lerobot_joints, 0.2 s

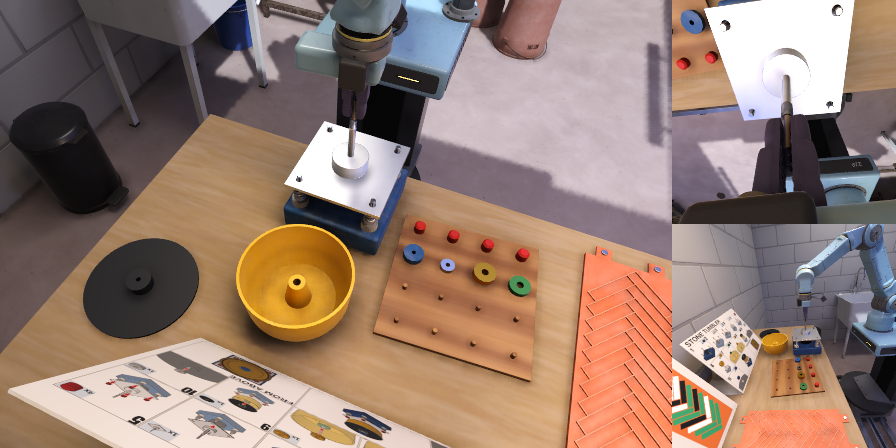R joints -18 30 -5 92 -16 69 -11, 570 138 216, -1 0 -100, 9 -100 0, 5. Torso joints 541. Base. Camera 1016 275 605, -55 -19 -82, -37 93 3
{"j1.pos": -18.2, "j2.pos": 29.6, "j3.pos": -4.5, "j4.pos": 92.3, "j5.pos": -16.5, "j6.pos": 68.9, "j7.pos": -11.1, "grip.pos": 7, "t1.pos": 541.0, "forward.pos": 0.0, "left.pos": 0.0, "turn_left.pos": 0.0}

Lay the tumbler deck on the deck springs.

{"j1.pos": -18.2, "j2.pos": 29.7, "j3.pos": -4.5, "j4.pos": 92.3, "j5.pos": -16.5, "j6.pos": 68.9, "j7.pos": -11.1, "grip.pos": 24, "t1.pos": 541.3, "forward.pos": 0.0, "left.pos": 0.0, "turn_left.pos": 0.0}
